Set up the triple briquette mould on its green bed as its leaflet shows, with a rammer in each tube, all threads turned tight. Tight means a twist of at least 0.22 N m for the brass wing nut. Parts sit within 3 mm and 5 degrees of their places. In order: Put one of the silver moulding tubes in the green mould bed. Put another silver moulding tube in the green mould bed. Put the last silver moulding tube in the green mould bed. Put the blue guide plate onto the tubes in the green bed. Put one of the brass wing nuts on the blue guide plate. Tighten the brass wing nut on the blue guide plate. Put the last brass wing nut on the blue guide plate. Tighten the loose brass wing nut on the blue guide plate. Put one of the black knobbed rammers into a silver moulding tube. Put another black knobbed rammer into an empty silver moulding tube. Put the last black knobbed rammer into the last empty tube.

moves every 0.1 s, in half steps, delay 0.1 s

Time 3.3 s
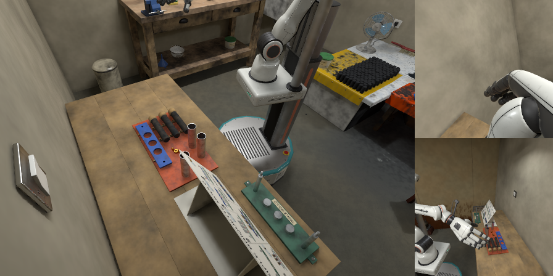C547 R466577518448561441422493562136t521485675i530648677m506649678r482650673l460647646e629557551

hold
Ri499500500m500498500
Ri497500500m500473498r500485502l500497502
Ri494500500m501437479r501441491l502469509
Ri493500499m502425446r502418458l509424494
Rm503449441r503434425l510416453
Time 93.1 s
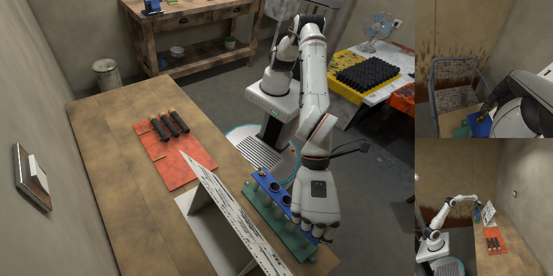C547 R583655313525597495479500402031t521530677i522603678m509561605r486557593l469555585e588576450

R501498544i499499500
R520498539i499497500
R535498524i500494500
R543498507i501493500
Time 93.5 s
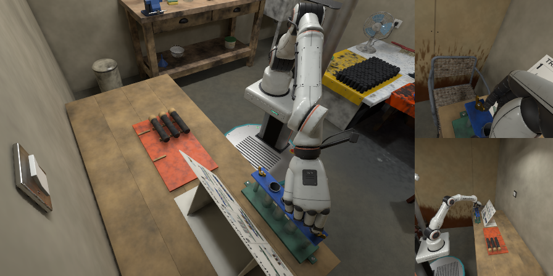C547 R582655321525597493478499402033t521530677i520608678m509561605r486557593l469555585e588569457

R543500486i502493500
R533500469
R512500462
R492498462i501502500
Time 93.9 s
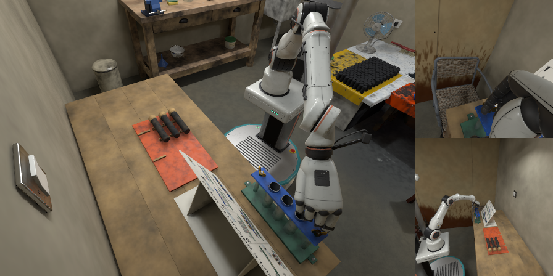C547 R589655319524597494477499403029t521530677i521599678m509561605r486557593l469555585e591570456

R473498471i500504500
R461498485i500505500
R456498505i499506500
R461498525
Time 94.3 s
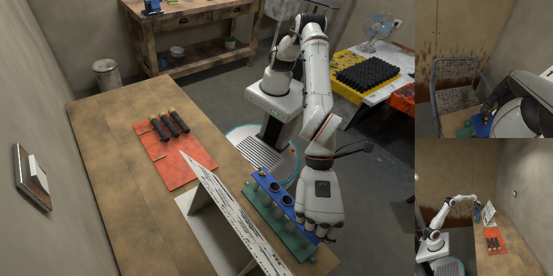C547 R585655312525597495479500402029t521530677i523600678m509561605r486557593l469555585e589576450

R479496539
R496496544i499499500
R518498538i499497500
R534498528i499495500
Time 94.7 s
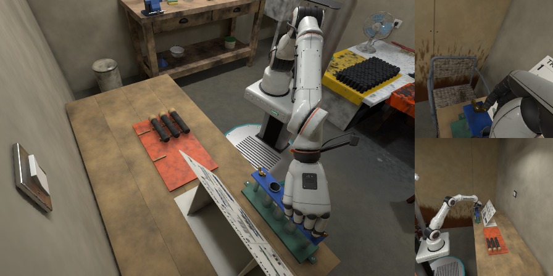C547 R581655319525597494478499402033t521530677i521608678m509561605r486557593l469555585e587571455

R542498509i500493500
R544500488i502493500
R534500471i502495500
R518500462
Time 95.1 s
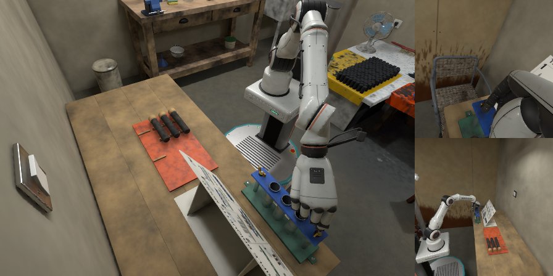C547 R587655321524597493477499403030t521530677i520602678m509561605r486557593l469555585e590569457

R495500461i501501500
R475498467i500504500
R461498485i499505500
R457498503i499505500
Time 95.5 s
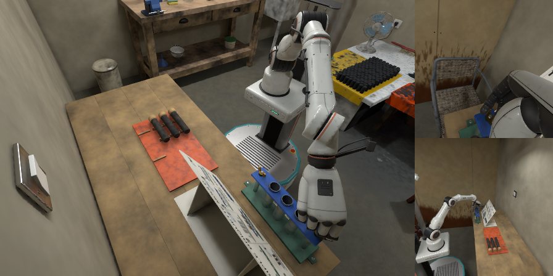C547 R588656313525597495478500402028t521530677i523598678m509561605r486557593l469555585e590575451

R462498523i499504500
R472496534i499502500
R484496526
R494496513i499497500
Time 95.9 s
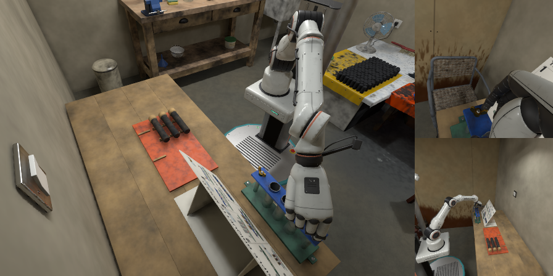C547 R581656316525597494478499402032t521530677i522606678m509561605r486557593l469555585e587574453

Ri499496500
hold
R502498505i500495500
R508498517
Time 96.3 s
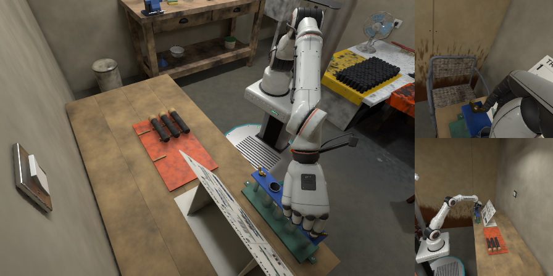C547 R580656317525597494478499402032t521530677i520606678m509561605r486557593l469555585e587573454

R519498532i500494499
R531498529i501494499
R541498516
R541498496i501495499
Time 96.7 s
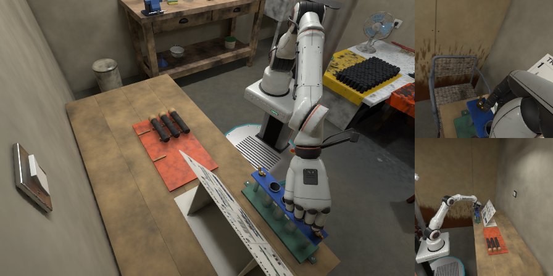C547 R583656321525597494478499402031t521530677i520604678m509561605r486557593l469555585e589569457

R535498480i501496500
R519498467
R502500466i500502501
R488500471i500505501
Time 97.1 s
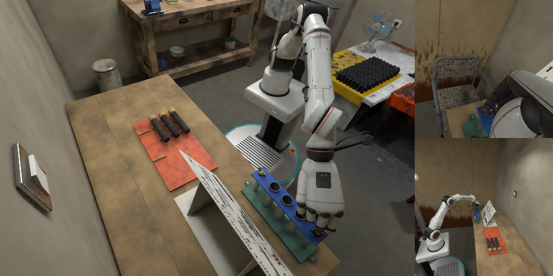C547 R590656318525597494478500403027t521530677i522596677m509561605r486557593l469555585e591571455

R478498480i500506501
R473498491i499507501
R471498501i499506500
R473496508i499506500
